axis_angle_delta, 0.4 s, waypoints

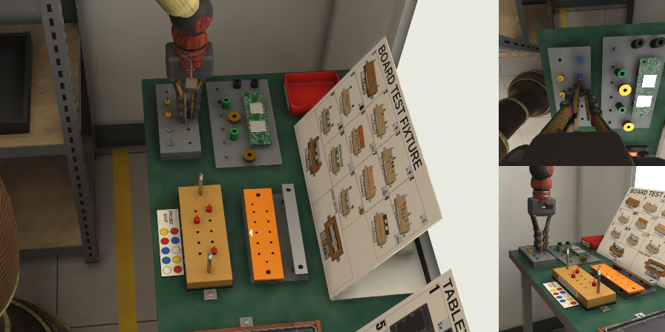R 617 -24 47, -1 0 -100, 86 -51 -1, 9. Camera -51 -949 1386, 41 44 -80, 79 -61 7

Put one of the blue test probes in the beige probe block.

position: -0.5 -0.9 7.1; rotation: -0.15 -0.24 0.96 0.5; gripper: 0.0
